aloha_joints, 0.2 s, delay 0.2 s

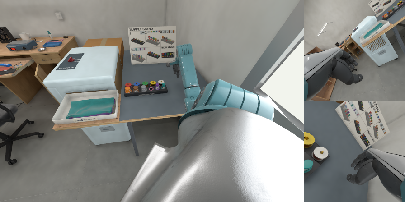R joints 15 39 52 90 8 -88 -3, 310 -733 95, -16 -12 -98, 60 -80 0, 27, tips 15 26 124, 22 68 125, 4 68 125. L joints 83 82 -89 140 48 -38 40, 417 219 147, 20 -14 -97, -80 55 -25, 32, tips 15 -23 124, 21 -70 125, 4 -70 125. Torso joints 307. Base. Head -59 46. Camera 109 -67 524, 36 -60 -72, -86 -51 0
[1.455, 1.428, -1.557, 2.435, 0.845, -0.670, 0.701, 0.33, 0.015, -0.023, 0.124, 0.021, -0.070, 0.125, 0.004, -0.070, 0.125, 0.267, 0.681, 0.908, 1.569, 0.138, -1.544, -0.058, 0.29, 0.015, 0.026, 0.124, 0.022, 0.068, 0.125, 0.004, 0.068, 0.125, 0.307, 0.000, 0.000, 0.000, -1.030, 0.801]

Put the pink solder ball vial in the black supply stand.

[1.456, 1.423, -1.555, 2.435, 0.843, -0.676, 0.705, 0.33, 0.015, -0.023, 0.124, 0.021, -0.071, 0.125, 0.004, -0.070, 0.125, 0.268, 0.684, 0.907, 1.560, 0.139, -1.540, -0.058, 0.29, 0.015, 0.026, 0.124, 0.022, 0.068, 0.125, 0.004, 0.068, 0.125, 0.307, 0.011, -0.057, 0.000, -1.028, 0.801]
